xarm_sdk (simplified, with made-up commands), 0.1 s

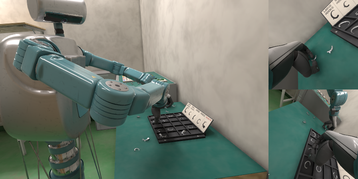R 486 -70 25, -1 0 -100, 23 97 0, 0, tips 18 38 106, 19 53 107, 7 45 63. L 601 185 -5, 0 0 -100, -100 -5 0, 5, tips 18 -32 106, 18 -61 107, 7 -44 74. Base. Camera 338 -770 372, 7 97 -23, 99 -10 -8
right.set_servo_cartesian([486.2, -69.8, 25.1, -179.9, -0.7, 166.7])
right.set_gripper_position(0)
right.move_thumb(17.7, 37.9, 105.7)
right.move_index(19.4, 52.9, 107.5)
right.move_middle(6.6, 44.6, 63.2)
left.set_servo_cartesian([600.9, 185.4, -4.6, -179.8, -0.1, -87.0])
left.set_gripper_position(48)
left.move_thumb(18.0, -32.0, 106.3)
left.move_index(18.0, -61.1, 107.3)
left.move_middle(6.5, -43.7, 74.1)
base.move(0.0, 0.0, 0.0)

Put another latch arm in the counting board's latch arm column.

right.set_servo_cartesian([495.6, -63.0, 19.1, -180.2, 0.0, 164.7])
right.move_thumb(18.7, 41.6, 103.7)
right.move_index(20.0, 49.2, 105.0)
right.move_middle(6.6, 44.6, 63.1)
left.set_servo_cartesian([600.7, 185.1, -5.9, -179.9, -0.1, -87.0])
left.set_gripper_position(50)
left.move_thumb(18.1, -32.0, 106.3)
left.move_index(18.5, -61.5, 107.9)
left.move_middle(6.5, -43.9, 74.3)
base.move(0.0, 0.2, 0.0)
